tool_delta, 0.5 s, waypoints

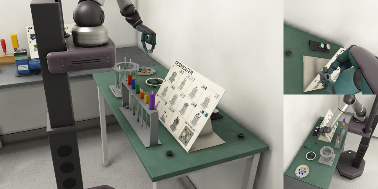R 38 415 1435, 0 97 -25, 98 -6 -20, 6, tips 15 32 124, 16 62 125, 7 45 63, -10 43 56, -22 42 51. Base. Camera 711, 0 43 90, 100 0 0

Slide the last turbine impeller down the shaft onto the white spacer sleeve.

R580345511497500484494t501512496i502487496m500500501r500499500l500500500 B500500500
